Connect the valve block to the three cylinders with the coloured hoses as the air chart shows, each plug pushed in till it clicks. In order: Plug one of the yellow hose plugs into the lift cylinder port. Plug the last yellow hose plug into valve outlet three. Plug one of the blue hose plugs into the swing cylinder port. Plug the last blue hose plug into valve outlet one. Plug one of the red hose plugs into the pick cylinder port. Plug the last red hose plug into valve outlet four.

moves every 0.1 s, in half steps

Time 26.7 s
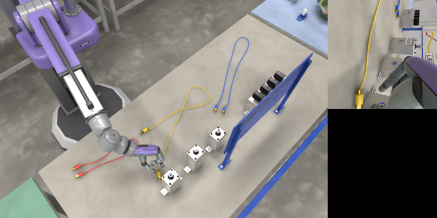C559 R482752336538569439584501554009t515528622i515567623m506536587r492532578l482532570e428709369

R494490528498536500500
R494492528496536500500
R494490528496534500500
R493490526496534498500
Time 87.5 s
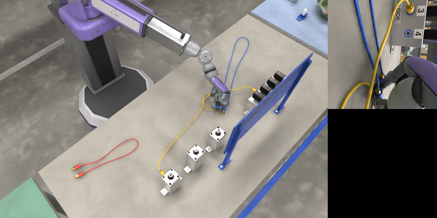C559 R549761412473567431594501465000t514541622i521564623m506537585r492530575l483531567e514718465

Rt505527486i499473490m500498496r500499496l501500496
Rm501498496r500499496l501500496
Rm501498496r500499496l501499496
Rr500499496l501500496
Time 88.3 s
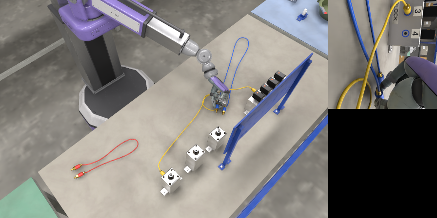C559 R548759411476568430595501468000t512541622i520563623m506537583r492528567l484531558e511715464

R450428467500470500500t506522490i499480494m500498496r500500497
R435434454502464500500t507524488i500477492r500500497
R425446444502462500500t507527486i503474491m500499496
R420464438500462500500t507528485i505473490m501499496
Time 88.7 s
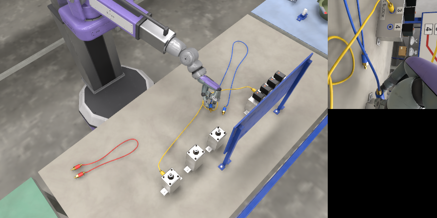C559 R537746403492568427600502490000t513540622i516564622m506536581r492528565l483531556e493704454

R416480435500462500500t506528485m501499496r499501498
R414492433500462500500i500473490m500499496
R414498431500462500500
R416498433500460500500m500499496
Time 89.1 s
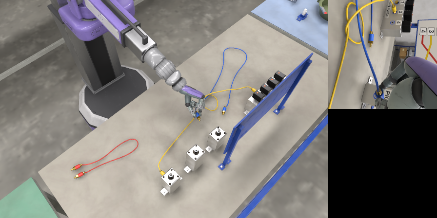C559 R523744391508568427599502513000t512541622i518564623m506536577r492529564l483531556e473702437

R416498433502460500500
R416498433502460498500
R418500430500462500500t510526487i500473490m500499497
R432502424500462500500
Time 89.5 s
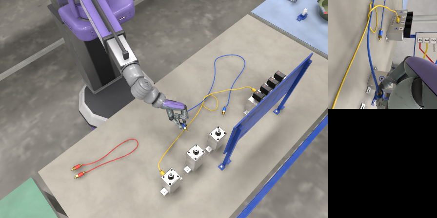C559 R505744376530568433591502542000t509542621i520563623m506535575r492529564l483531556e454702417

R453504420502466502500
R486504429502472502500t511527486m500498498
R511504445500480502500
R516502469t507525488i504476493m500499498
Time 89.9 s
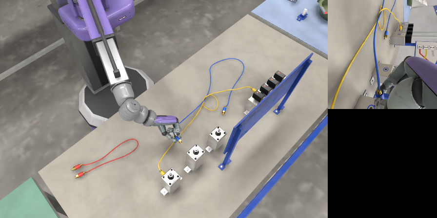C559 R501745362542569441580502560000t513540622i515564622m506534572r492529564l483531556e450703396

Rt505522490i503479494m501499497
Rt503514494i502487497r500500498
Rt503515494i502489498
hold
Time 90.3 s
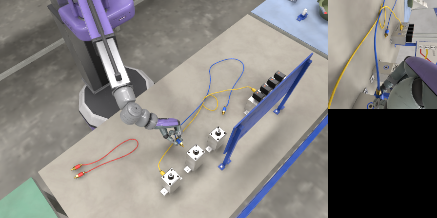C559 R502745360543569441580502561000t514539623i516563622m507533570r492529564l483531556e451703394

Rt502516493
hold
R500496502
hold
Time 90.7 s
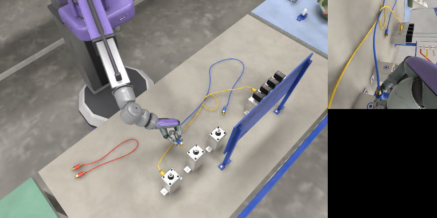C559 R502745361543569441580502560000t513539622i516563622m507533570r492529564l483531556e451703394

hold
Rt501516494
hold
hold
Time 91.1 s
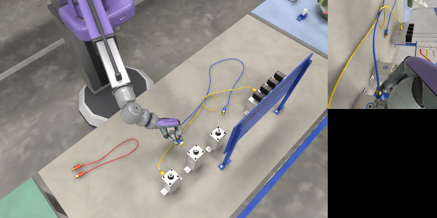C559 R503745361543569441580502560000t512539622i516563622m507533570r492529564l483531556e451703394

hold
R509524487500496498500
R519546477500492498500
R524546471500492498500
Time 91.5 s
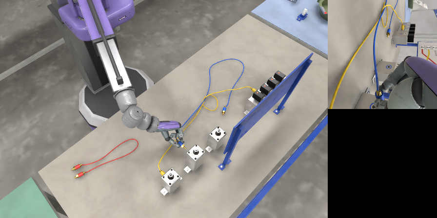C559 R505749358545569442578502562000t512539622i516563622m507533570r492529564l483531556e453707391

R523528475t502517493i501487497
R517510481500498500500t502516493i501489497
R509502489
Rt503515494i502488497
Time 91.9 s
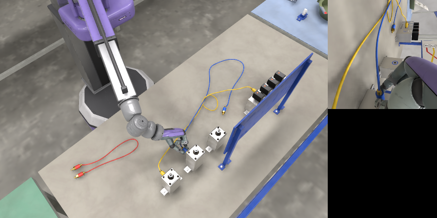C559 R508753354546569444577502564000t511541622i516565623m507533570r492529564l483531556e456711385

R500498500i502486497
R500496500
hold
R500498500
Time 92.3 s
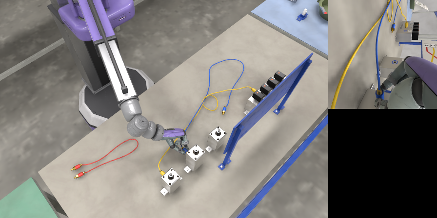C559 R509753354546569443577502564000t512541622i516564623m507533570r492529564l483531556e456711385

hold
R502498498
Rt501514494
Rt501515494i502485497
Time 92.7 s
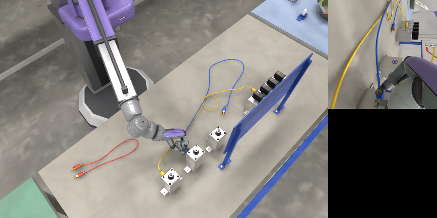C559 R509753354546569444577502564000t512540622i516564623m507533570r492529564l483531556e457711385

Rt501518492i502483495
R502498498t502521491i503480495
R504498496t503523489i503477493
R506498494t503526488i503475492
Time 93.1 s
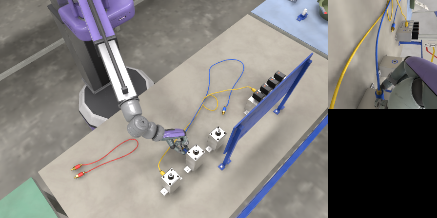C559 R509753353546569443577502564000t511540622i518563623m507533570r492529564l483531556e457711385

R506500494t504528486i502474491
R506500496
hold
hold
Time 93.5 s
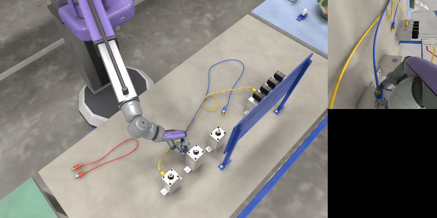C559 R509753352546569443577502564000t511540622i520562623m507533570r492529564l483531556e457711384

hold
hold
Rt507535479i501468486
R506500500500498500500t508536478i502466485
R506500498
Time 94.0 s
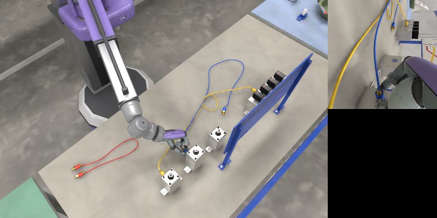C559 R509753353546569444577502564000t510541622i517562622m507533570r492529564l483531556e457711384

R508500496i504465484
R510500493498496500500
R511500489
R513502487500494500500
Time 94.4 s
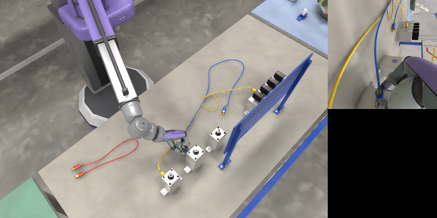C559 R509753352547568444575502566000t511541622i518562622m507533570r492529564l483531556e457711383

R513502485t510536478
R515502483500496498500
R515502483500496498500
R515502481500496500500
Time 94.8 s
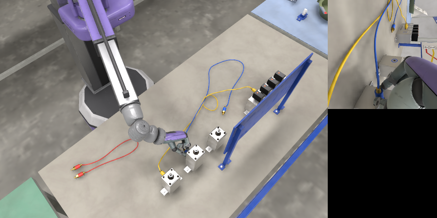C559 R511753351549569446573501568000t515541622i517564623m507533570r492529564l483531556e458711380

R511502483
hold
R509502487498500498500
hold
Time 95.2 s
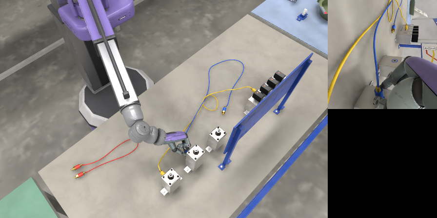C559 R511753351550568447572502569000t515542621i518564623m507533570r492529564l483531556e459711379

hold
R505502490t504527485i503471489r500500499
R502502494t501510496i500490498m499500500
R500502498t500499500i501500500m500500501r499500500l500500499
R498500500i501500500m501500500r500500499l500500499
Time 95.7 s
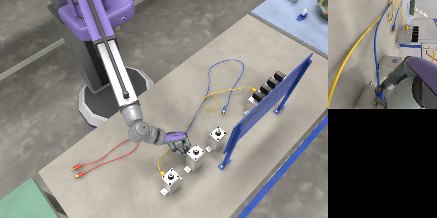C559 R511753351550568446572502569000t515540622i518566623m507533570r492528564l483531556e458711380

R496500502t501499500i500501500m501500500r500500499l500500501
R494496504r501500500l500500501
R485478517t501497500i500502500
R478458533500504500500t500491500i499505500m499500505r500500503l500500502
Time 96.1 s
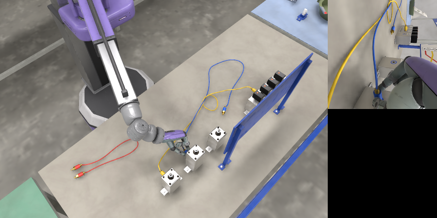C559 R510752352550568446572502569000t515539622i517568623m508533570r493528564l483531556e457710381

R477444561500516500500t500488500i498506500m499502509r499501506l500500508
R483444583500528500500t500491500i498503500m499502509l500500506
R496452600500534500500i499499500m499503509r499502509l500501509
R510462606500536500500i499497500m499501504l500501505
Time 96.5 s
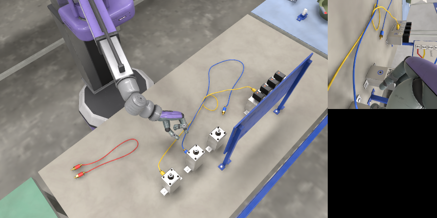C559 R506741369538568438584502554010t515528622i516572623m507535581r492530573l482531565e454701402

R532474602500536500500i500496500m500501503r499502506l500501505
R553482593498534500500m500501503
R575490584498534500500i500498500l500501502
R584496575500536500500m500501504r500500501l500501502
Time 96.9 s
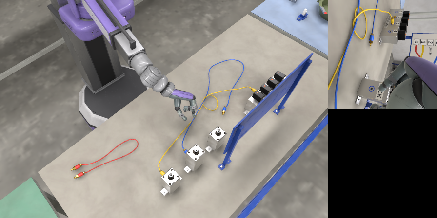C559 R517738387522568430595502531009t515528622i515568623m506536585r491531577l482532568e464697429

R590498571500536500500l500501502
R590498569498536498500
R592498569498534498500
R592500569500534498500l500500501
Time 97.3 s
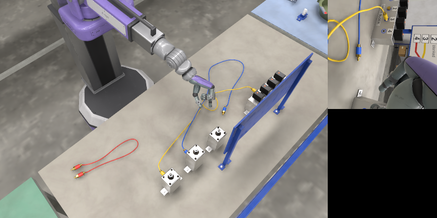C559 R535738401504568426600502507010t515528622i515568623m507536587r491531578l482533569e484698447

R592506567500536500500
R590516565498536500500l500500501
R583530559498536498500l500500501
R573542552498534498500
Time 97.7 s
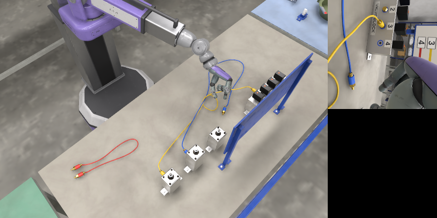C559 R550742412488567427599502486010t515528622i515568623m507537587r491531578l482532570e507701463

R560546543498530498500
R546542533500524500500
R525524521500514500500
hold
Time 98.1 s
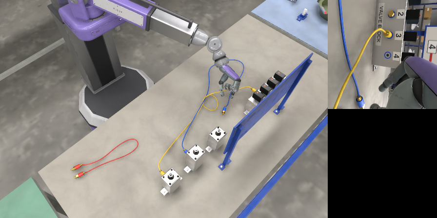C559 R560750419476567430595502469010t515528622i515568623m507537587r491531578l482532570e522708471

hold
hold
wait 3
R496498498
hold
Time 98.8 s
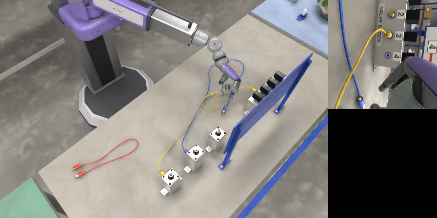C559 R560750419476567430595502469010t515528622i515568623m507537587r491531578l482532570e522708471

hold
hold
R495516478500502500500
R492534458500504500500
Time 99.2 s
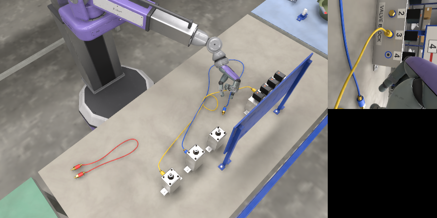C559 R560751418476567430595502469010t515528622i515568623m507537587r491531578l482532570e522709470

R489544453500506500500
R490542461
R490538472500502500500
R493530480
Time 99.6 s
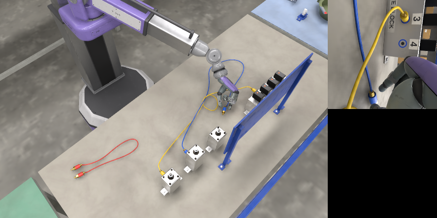C559 R558760410473567430594502466010t515528622i515568623m507537587r491531578l482532570e523717463

R495516490
hold
hold
R498500500t500501501i500497500
R498502500t500504500i500494499
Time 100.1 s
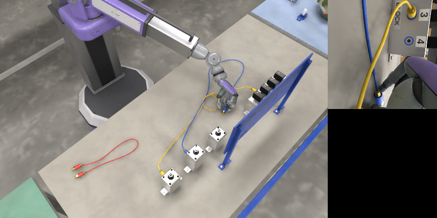C559 R558763409473567430594502466009t514528622i515567623m507537587r491531578l482532570e523719462

hold
Rt501505500
R496500500t501505500i500498500
hold
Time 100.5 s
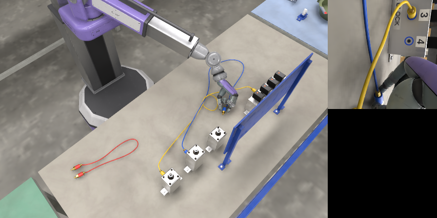C559 R558763409473567430594502466004t514532622i515566623m507537587r491531578l482532570e523719462

Rt501505500
Rt501505500i500496500
Ri501495499
Rt502506499
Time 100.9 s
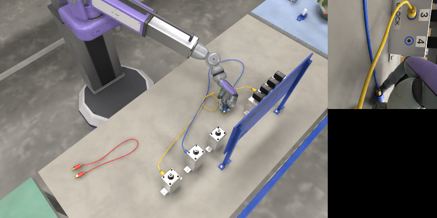C559 R558763409473567430594502466000t513536623i515564622m507537587r491531578l482532570e522719462

Rt502506499
Rt502505498i500499500
Rt503514494i502489498m500499497r500499496l501500498
Rt504522489i503478494m500498496l501499496
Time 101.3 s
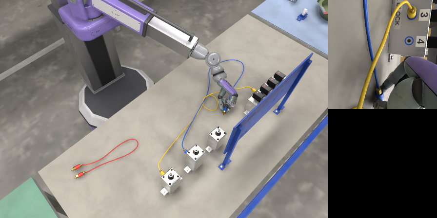C559 R558763409473567430594502466000t514539621i515564622m507536586r491531577l482532569e522719462

Rt504524488i504474492m500498496r500499496l502499496
Rt504525488i505473491m500498496r500499496l502500496
Rm500498496r500499496l502500496
Rt504526488m500498496r500499496l501499496
Rm500498496r500499496l500499496
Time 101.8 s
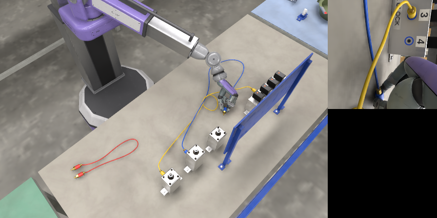C559 R558763409473567430594502466000t514539621i516563622m506535583r491530573l484531563e523719462

Rm500499496r500499496l500499496
Rm500499496r500499496
R498488506500498500500m500499496r500499496l501500498
R501464514500492500500m500499496r500500496l500501498
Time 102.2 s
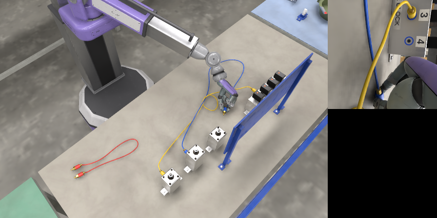C559 R558763409473567430594502466000t514539622i516563622m506534579r492528569l483530559e522719462

R504442530500482498500t503522490i504477493m501499496r500500496
R507430550500470498500t502515494i502485496m501499496r500500496
R512432567500462500500t502513495i502487497m500499496
R520442575500460500500t503517493i502486496m500499496r500501497
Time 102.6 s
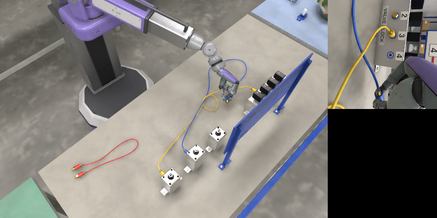C559 R560750418487567427599502484000t514538622i516562622m507533575r492528565l483531556e517709468

R532456574502458500500t503520491i503483495m500499496
R546472572502458500500t503523490i503480494m500500496
R556482571500458500500t504524488i504477492
R560494569500458500500t505526487i505474491m500500499
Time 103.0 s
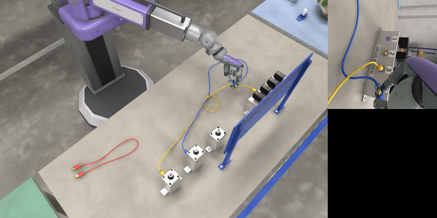C559 R568744431505567426600502509000t513539622i516563622m507533570r492529564l483531556e516703474

R564498569502458498500
R564500567502458498500
R564500565502458500500
R564500567502458500500
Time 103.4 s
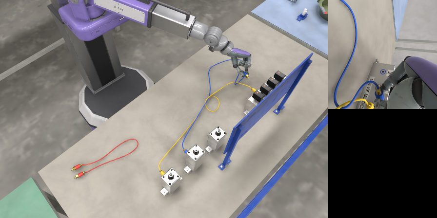C559 R583744447528567431592502540000t513539622i515563622m507533570r492529564l483531556e521703477

R567500560502458498500
R575502550502456498500
R573502522502462500500
R564502490502470500500
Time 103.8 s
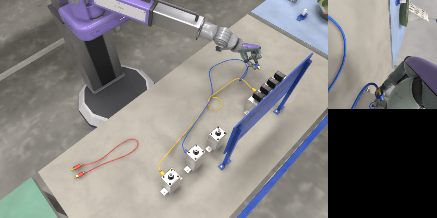C559 R598745457546567442577502563000t513539622i515563622m507533570r492529564l483531556e532704475

R545502475502480498500
hold
R504498496
Rt505522490i504477493
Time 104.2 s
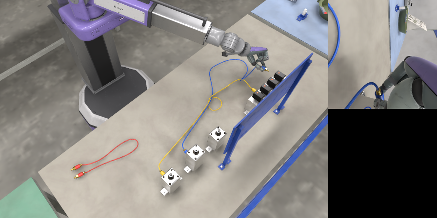C559 R604745454551567446571501570000t513539622i515563622m507533570r492529564l483531556e537704469

Rt504515494i502485496
Rt504512496i502489498
hold
R498498500t503514495
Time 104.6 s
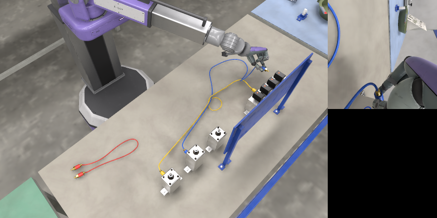C559 R604745454551567446571501570000t514537623i516562622m507533570r492529564l483531556e537704469

R506518492500508500500
R513540479500516502500
R521544473500518502500
R521528475500514500500t503517493i501488497
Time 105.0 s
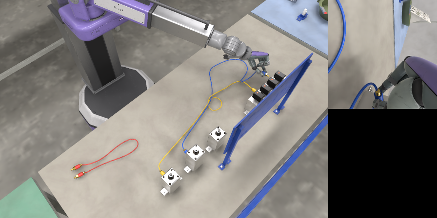C559 R607752450546568443577502564000t514537623i516562622m507533570r492529564l483531556e541710468

R515510483500508500500t504520492i502485496
R507500490t504519492
R504498494t503514495i501490498
hold
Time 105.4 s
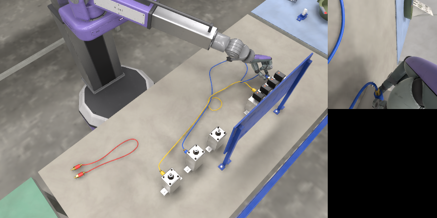C559 R609753447544568441579502561000t514538623i516562622m507533570r492529564l483531556e544711467

R500498498
Rt503517493i502488497
R500496496t503520492i502485496
Rt503522490i503482495
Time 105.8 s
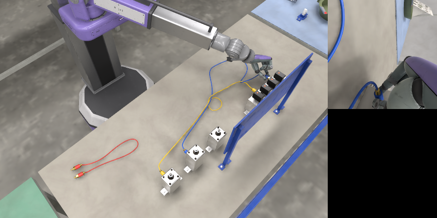C559 R610753447544568441579502561000t515538623i516562622m507533570r492529564l483531556e544711467

R500498496t503524489i503479493
Rt504526487i504476492
R500498496t504527486i504475491
R502498496
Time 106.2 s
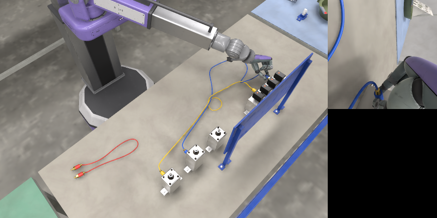C559 R610753447544568441579502561000t515539622i518562622m507533570r492529564l483531556e544711467

R502498496
R504498496
R506498494
R506498494
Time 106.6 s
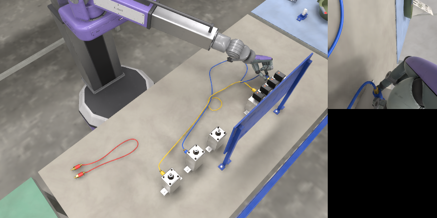C559 R610753446544568441579502561000t516539622i522562623m507532570r492529564l483531556e545711466

Rt504526487i499474490
R504500496
hold
Ri505475491
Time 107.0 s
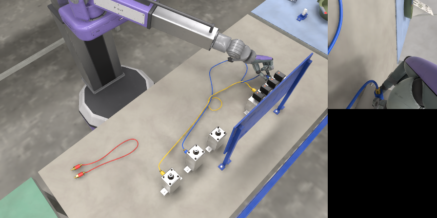C559 R611753447544568441579502561000t515539622i516562622m507532570r492529564l483531556e545711466

hold
R502498492t505532482i506467487
R501498488500498498500t506534480i507465485
R503496484
R503498480500496500500t505534480
